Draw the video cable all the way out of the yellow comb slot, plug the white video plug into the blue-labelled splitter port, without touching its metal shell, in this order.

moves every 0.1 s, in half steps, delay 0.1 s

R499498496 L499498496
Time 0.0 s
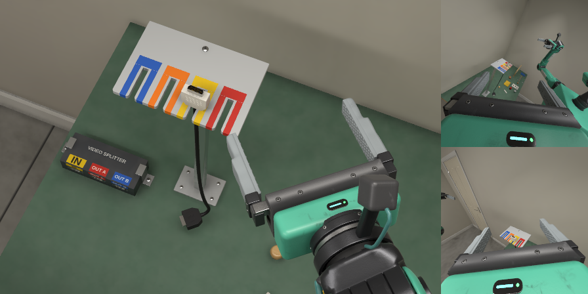C564 R524661335471522593595493531110e573733261 L380669393597522492498473404110e300741373

R499504496 L499504496
R499518496e500522500 L499518496e502520501
R499534496e499538502 L499534496e502536501
R499542498e501544502 L499542498e502542501
R500538500e499540504 L500536500e503540503
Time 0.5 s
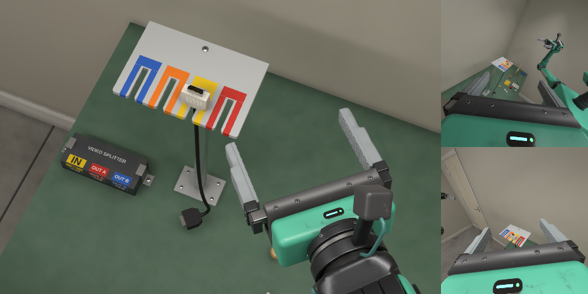C564 R524665334471522593595493531110e573737260 L380673393597523492498473404110e300746372

R499524498e500530506 L499524498e506528505
Re500512506
hold
hold
hold
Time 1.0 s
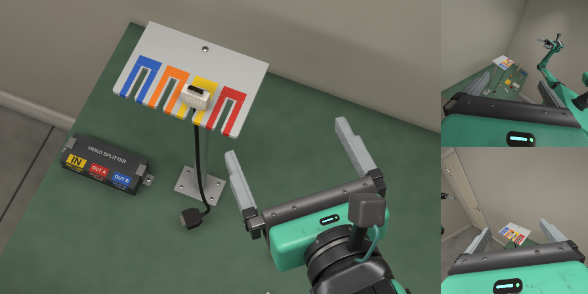C564 R524671335471522593595493531110e573743261 L380679393597522492498473404110e301751373

hold
R496508501498502501500
R490518507498506501495
R480532517494512502500
R472548525492518500494
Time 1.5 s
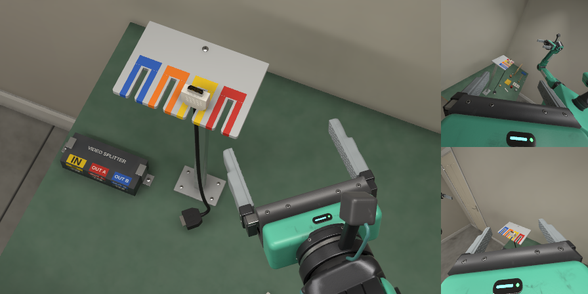C564 R524673336473522594596494529105e573743261 L380679393597522492498473404110e301751373

R464564534488522502500
R460574539487526504495
R458578542487528504500
R458580542486528502494
R457580543486526502500
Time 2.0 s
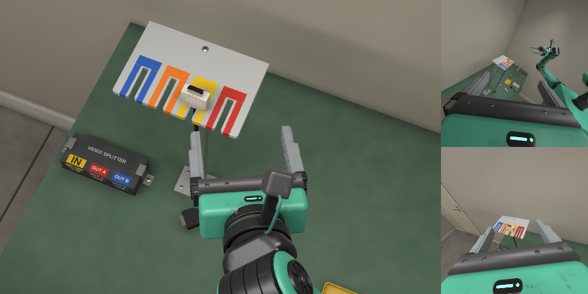C564 R514691346493532594600498508094e572742266 L380679393597522492498473404110e301751373

R456580541484526503494
R458580540484528503500
R457580538487528504495e468492579
R455580539487528504500e475470562
R459576536486528502496e476450551 Le502500501
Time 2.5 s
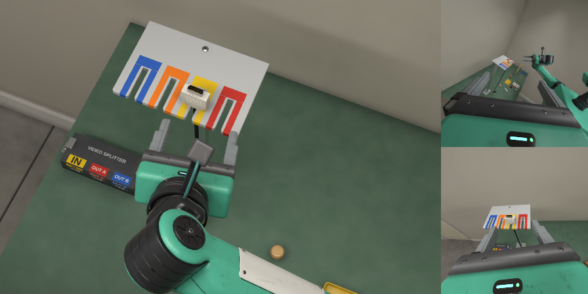C564 R501715359518546587598501479077e566741286 L380679394597522492498473404110e301751373

R465566530486524502500e480448544
R472556525489520504500e480458537
R482538516492514502500e483472528
R490522507496508501500e490480516
R496508501
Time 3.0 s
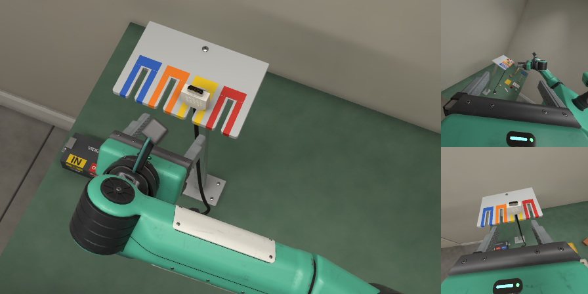C564 R493730367533554577592500461073e560729297 L379679394597522492498473404110e301752373

hold
hold
hold
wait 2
R503498495
R502498493
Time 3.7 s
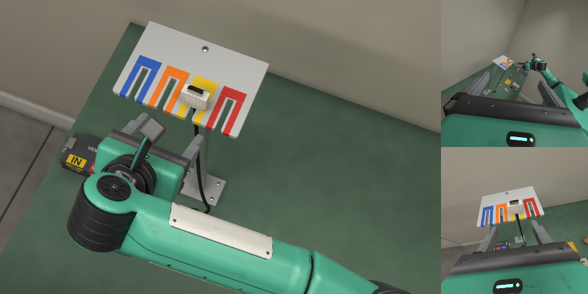C564 R493731368533554577592500461073e559728298 L380679393597522492498473404110e301751373

R502498493
hold
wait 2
R502500499502500499500
R505500503506500498497e503492491
R509502508511500495500
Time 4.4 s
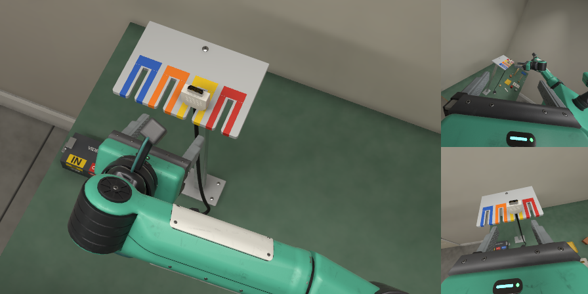C564 R493731367533554577592500461073e559728298 L380679393597522492498473404110e301751373

R511502515517500493497
R515504521524500490500
R518506526528500489497
R518506526529500487500
R516506524529500487497e507524489
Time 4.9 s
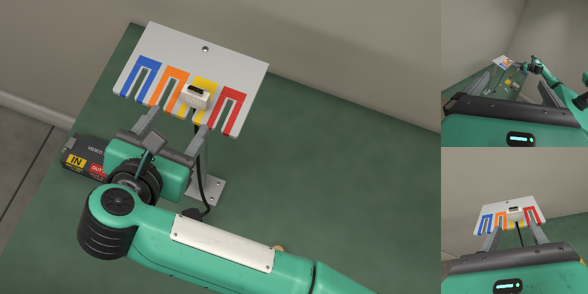C564 R496732373537537585592500460064e561731295 L380679393597522492498473404110e301752373

R512504517524500490500e505508490
R510502512517500493500e505492490
R501500510511500495500e503462495
R495502510511498495500e489402497
R505500509511500496495e479356487
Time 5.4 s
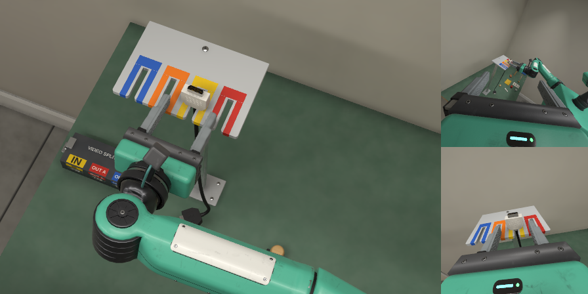C564 R499734379540517590592500460061e562729292 L380679393597522492498473404110e301751373

R512500507510502497500e462334485
R515502508510502497500e437328492
R514502510509502495500e405326504
R516498512507502496500e390346509
R516496510505502496500e397388511
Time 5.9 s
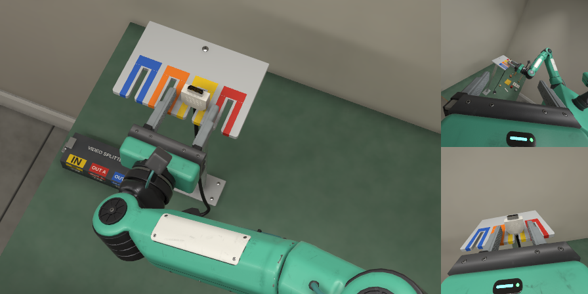C564 R500734382539504592592500461056e548686291 L380679393597522492498473404110e301751373

R512498505504504499497e426432512
R508498500502502499500e463472509 L503498495
Re489494505
hold
R501500496500500500460
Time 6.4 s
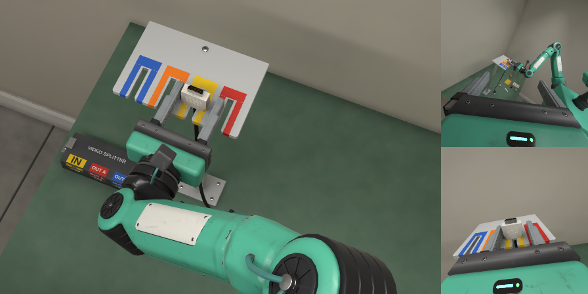C564 R502734385540500592592500460053e533669292 L379679393597522492498473404110e301751373

R499500496500500500460
R505504494500502500490
R506502494500500500490
R506502494498500501490
hold
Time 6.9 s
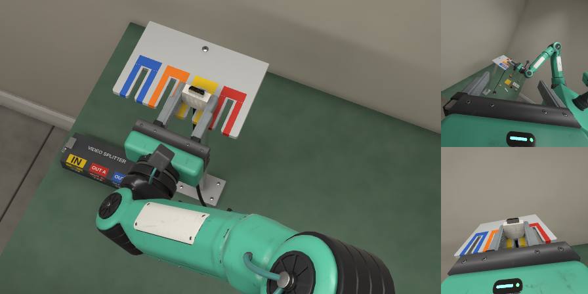C564 R502733385540499592592500460039e533669292 L379679393597522492498473404110e301751373

hold
R506502494500502500500
hold
hold
hold
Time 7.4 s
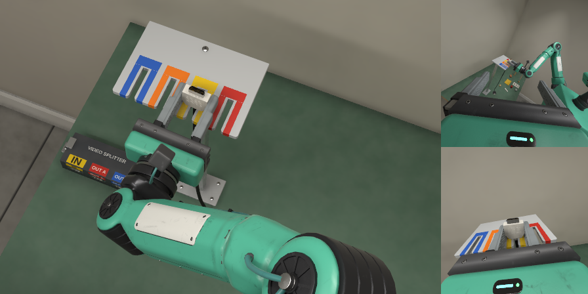C564 R502733385540500592592500460039e533669292 L379679393597522492498473404110e301751373

hold
hold
hold
hold
R505496488496502501500e508502491
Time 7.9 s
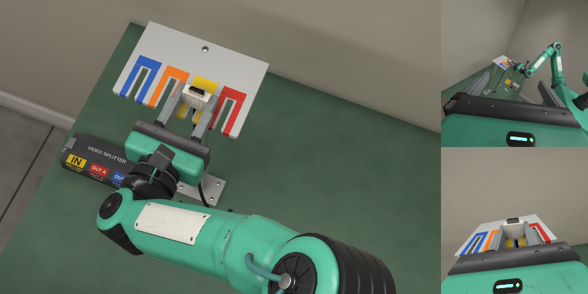C564 R502733385540500592592500460039e533669292 L379679393597522492498473404110e301751373

R501490483492502502500e517504480
R498488471487500506500e528506468
R493492462480500508500e538508461
R486496454472500511500e545516455
R484498448466498512500e544520453
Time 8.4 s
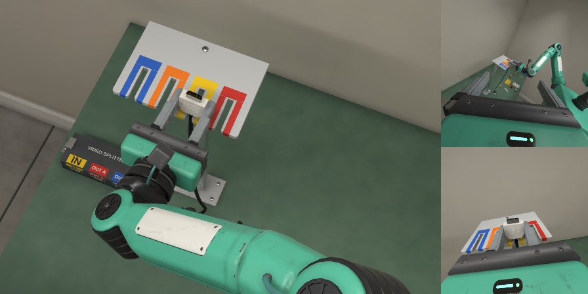C564 R500732380540511591592500460039e538670285 L379679394597522492498473404110e301751373

R478500450465498515500e528504454
R474508456467498514500e505490467
R463534469470498511500e488490502
R458560486474498510500e479498542
R456580505481500508500e472510578
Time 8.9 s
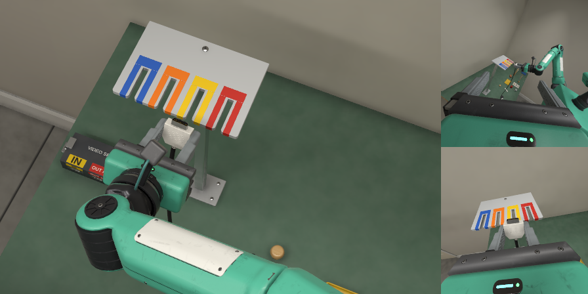C564 R495734369536540584592498461039e543670276 L380679393597522492498473404110e301752373

R457590517487500506500e467524596
R456596522491500505500e462536602
R456596520491500505500e461542598
R455594518490498503500e460550594
R455594518490498503500e462556589
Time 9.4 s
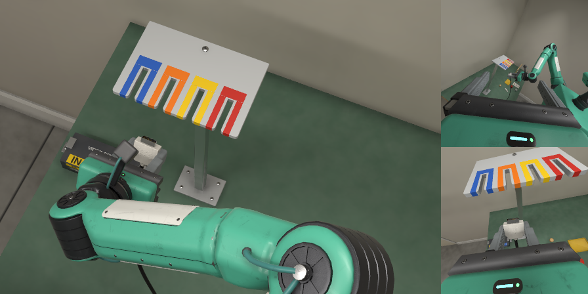C564 R483758373533554577592498461039e533677301 L380679394597522492498473404110e301752373

R457598517489500505500e463562583
R460600519487500506500e465568576
R462600518485498507500e470568566
R465602515483498507500e473568556
R471604513480498508500e477568547
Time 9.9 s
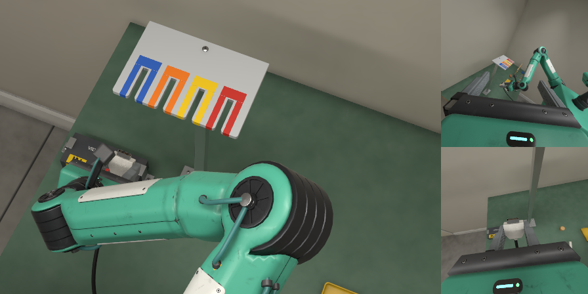C564 R470787380530565570593498462039e523693322 L379679394597522492498473404110e301751373

R474604512478498511500e483574541
R478604509476498511500e490576535
R480606508472498513500
R484606509472498513500e508598519
R485606507472498513500e509602514
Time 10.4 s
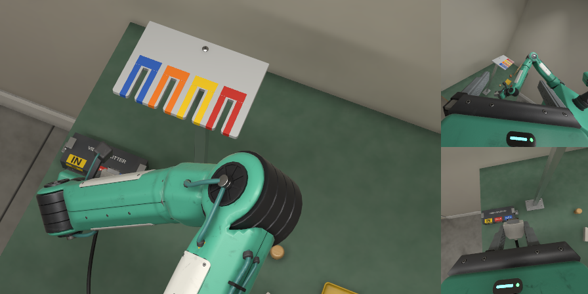C564 R462817384523581553593497464039e518713333 L379679393597522492498473404110e300751373

R487608506471500513500e498588513
R485606507471500513500e484586515
R483606507471498513500e495608504
R485602507471498513500e493608498
R494594506472498513500e483592499
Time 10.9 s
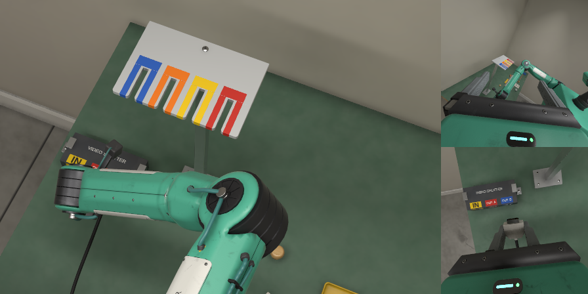C564 R458847386513595528594498465039e518739336 L379679393597522492498473404110e300751373

R495578512476498511500e471574502
R499564511478500511500
R504548511480500508500
R505532509485500507500
R504520505491500505500
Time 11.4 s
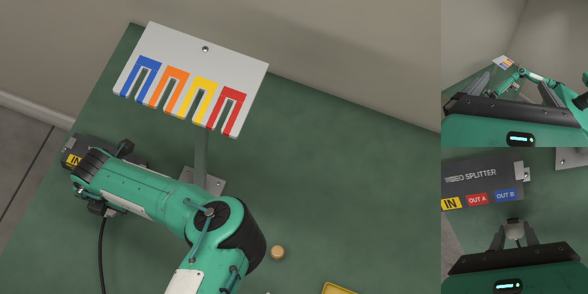C564 R457867389503600506594499466039e512759336 L380679393597522492498473404110e301751373

R502508501
hold
hold
hold
hold
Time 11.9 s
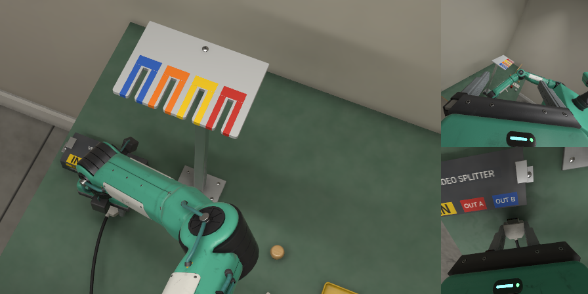C564 R457871390500600499594499467039e510763335 L379679393597522492498473404110e301751373

hold
hold
R501498498
hold
hold
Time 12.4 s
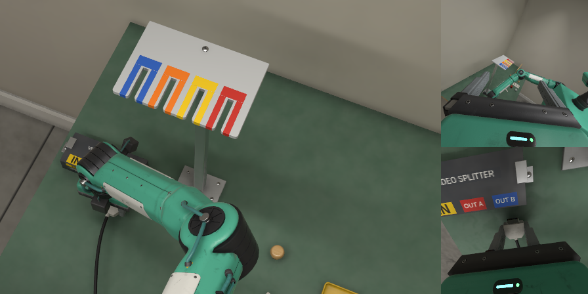C564 R457871390500600499594499467039e510763335 L379679393597522492498473404110e301751373

hold
hold
hold
hold
hold
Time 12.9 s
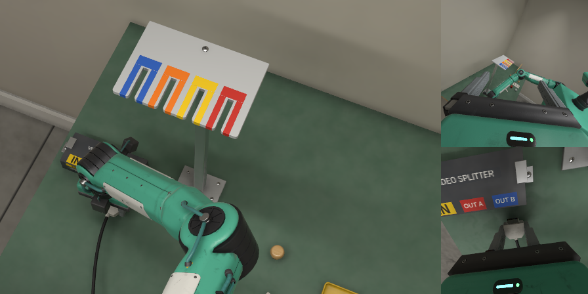C564 R457871390501600499594499467039e510763335 L379679393597522492498473404110e301751373

hold
hold
hold
hold
hold
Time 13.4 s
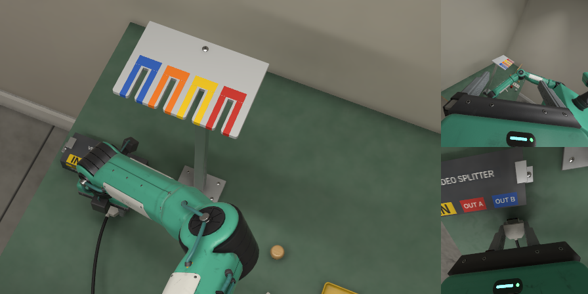C564 R457871390501600499594499467039e510763335 L379679393597522492498473404110e301751373

hold
hold
hold
hold
hold
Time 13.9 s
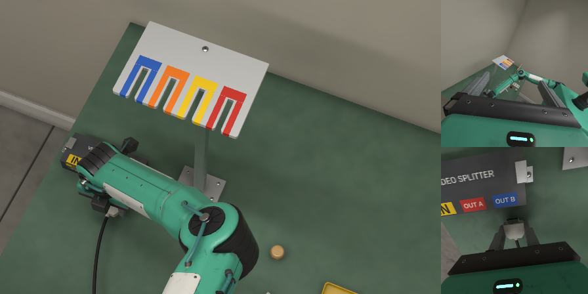C564 R457871390500600499594499467039e510763335 L379679393597522492498473404110e301751373

hold
hold
hold
hold
hold
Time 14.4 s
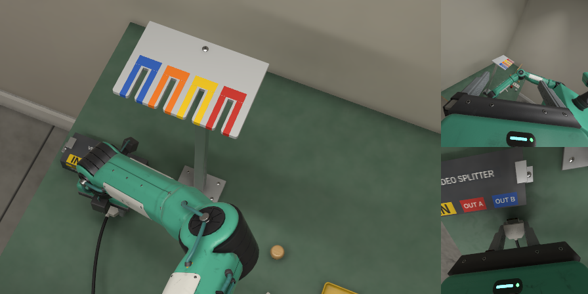C564 R457871390500600499594499467039e510763335 L379679393597522492498473404110e301751373

hold
hold
hold
hold
hold
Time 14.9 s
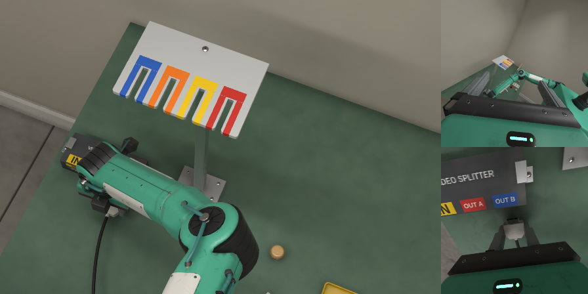C564 R457871390501600499594499467039e510763335 L379679393597522492498473404110e301751373

hold
hold
hold
hold
R501500498
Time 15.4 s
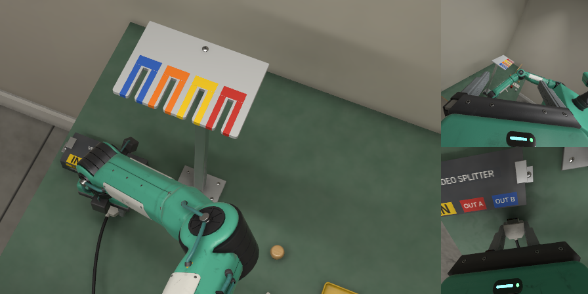C564 R457871390501600499594499467039e510763335 L379679393597522492498473404110e301751373

R501504502
R499508509
R500512515500500500500
R501512518
R503506516500500500500
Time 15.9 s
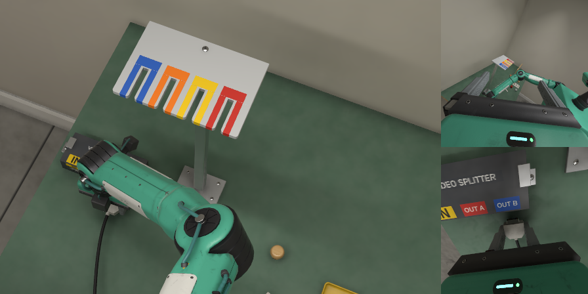C564 R457873392501600499594499467039e508765335 L379679393597522492498473404110e301751373

R504502511
R504498505
hold
hold
hold
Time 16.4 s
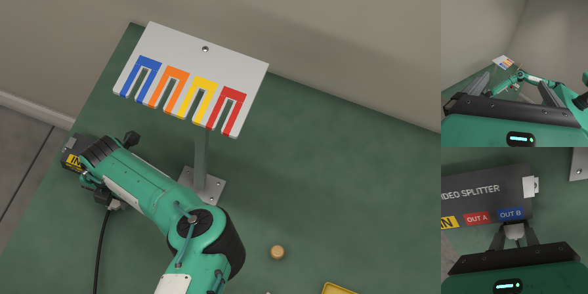C564 R457875395501600498594499467039e506767336 L379679393597522492498473404110e301751373

hold
hold
hold
hold
hold
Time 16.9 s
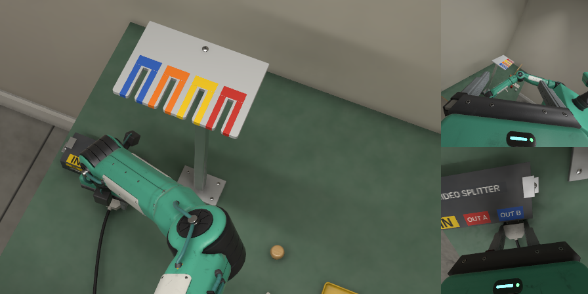C564 R457875395501600499594499467039e506767336 L379679393597522492498473404110e301751373

hold
hold
hold
hold
hold
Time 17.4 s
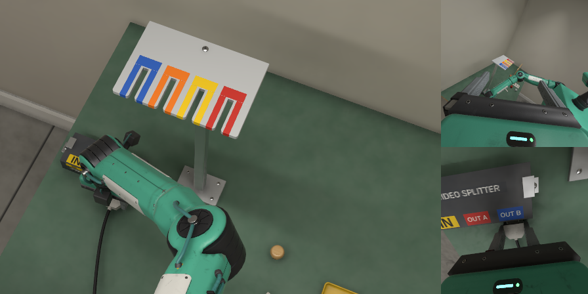C564 R457875395501600499594499467039e506767336 L379679393597522492498473404110e301751373

hold
hold
hold
R502498501
R503498503
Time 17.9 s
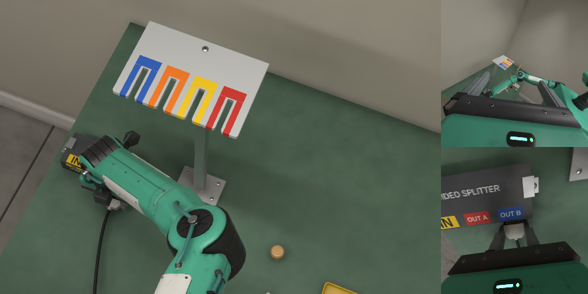C564 R457875395501600499594499467039e506767336 L379679393597522492498473404110e301751373

R503498503
R503496503
R503496503
R504498505
R504498507
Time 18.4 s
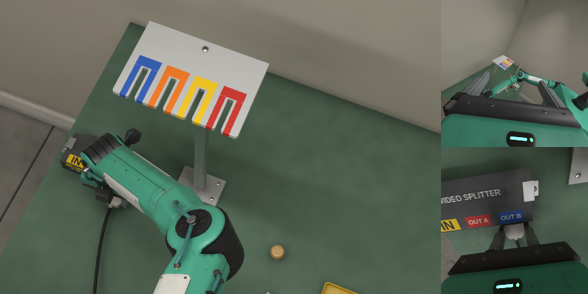C564 R458874397500600498594499467039e505767336 L379679393597522492498473404110e301751373

R504498507
hold
hold
hold
R507498510
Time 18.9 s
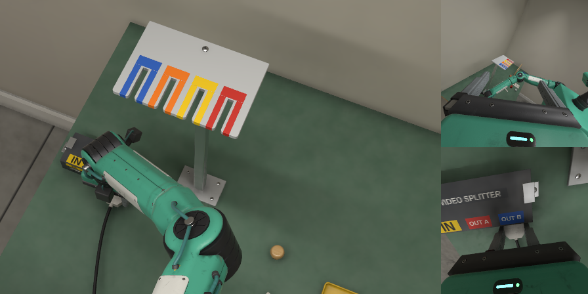C564 R458874397500600498594499467039e505768336 L379679393597522492498473404110e301751373

R509498514
R509498516
R510498518
R510498520
R511498522
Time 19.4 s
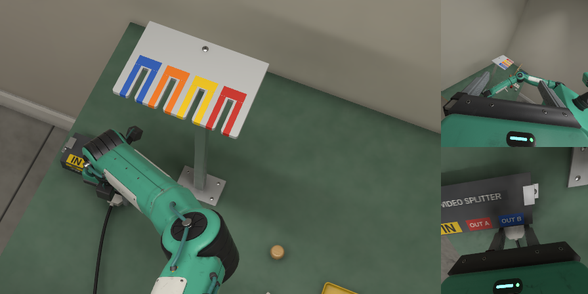C564 R459874398500600497594499467039e504768336 L379679393597522492498473404110e301751373

hold
hold
R505498511
R504498505
R502498499
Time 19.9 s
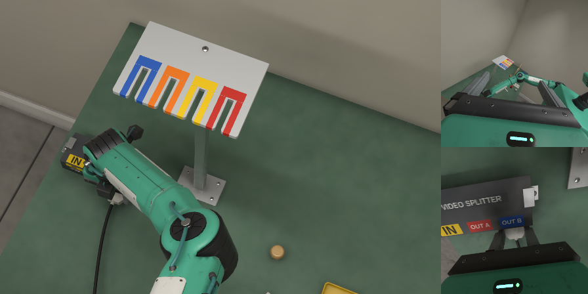C564 R459874398500600497594499466039e503769336 L379679393597522492498473404110e301752373

R501498496
R500498494
hold
R499498496
hold
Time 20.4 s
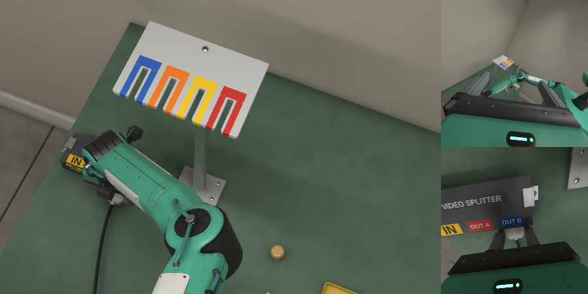C564 R459874398501600499594499466039e505767336 L379679394597522492498473404110e301751373

hold
hold
hold
R498498494500498500517
hold
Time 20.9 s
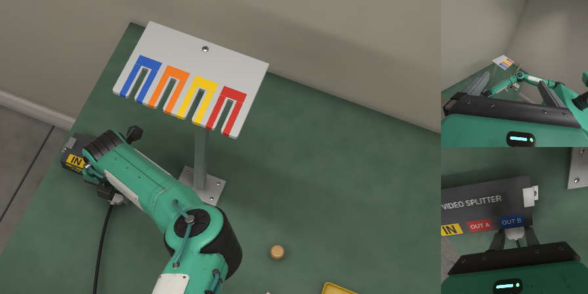C564 R459874398501600499594499466041e505768336 L380679393597522492498473404110e300751373

R501498498500500500500
hold
R501496498
R501490496504500499500
R503482495508500498505
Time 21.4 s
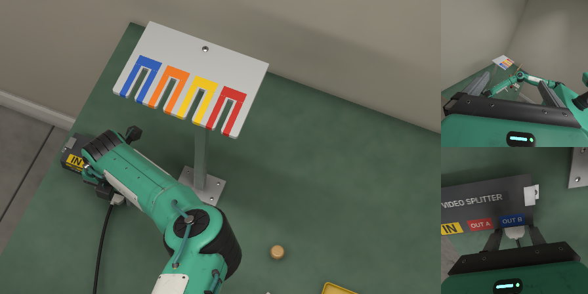C564 R458874398501600499594499467056e504768336 L379679393597522492498473404110e301751373

R500468494513500496500
R497456490519500492504
R498442486524500490500
R495434483528502489500
R494430481530502489500e514428506
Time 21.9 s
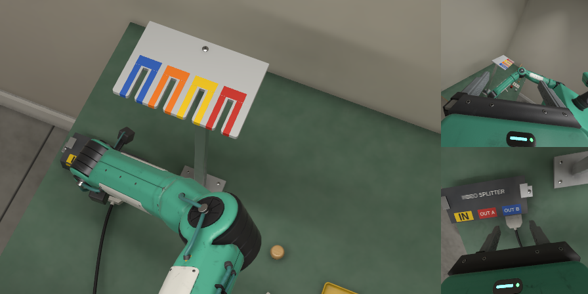C564 R458865397506599513594498467065e511756337 L380679393597522492498473404110e301751373

R494428479530502489504e508432506
R494428479531502491500
R494432481529502491500
R497440484524502490500
R498452486519502492500
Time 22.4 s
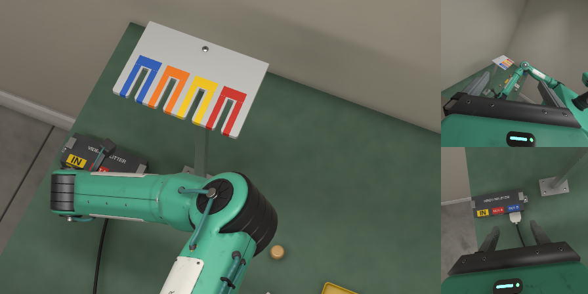C564 R456844392517589543594500465069e515739337 L379679393597522492498473404110e301751373

R497468490513502496500e495484504
R498482494508502498500e496490501
Re495498504
R501498496
hold
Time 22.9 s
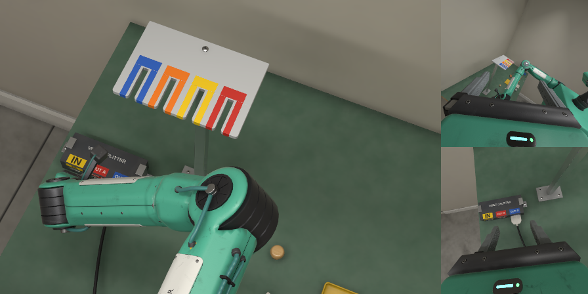C564 R455838391520584550593500463069e514735338 L379679393597522492498473404110e300751373

hold
hold
hold
hold
hold
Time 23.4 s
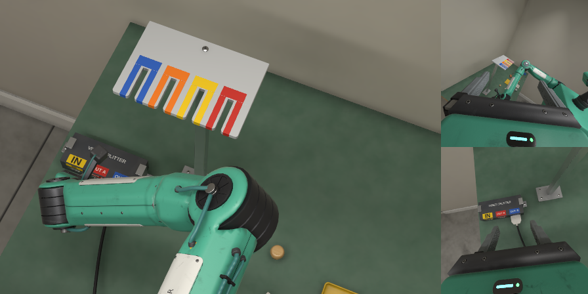C564 R455838390520584550593500463069e514735338 L379679393597522492498473404110e300751373

hold
hold
hold
hold
hold
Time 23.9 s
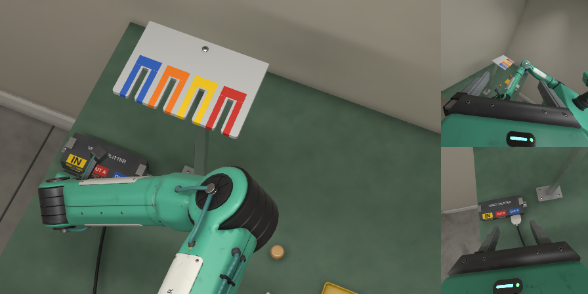C564 R455838391520584550593500463069e514735338 L379679393597522492498473404110e300751373

done
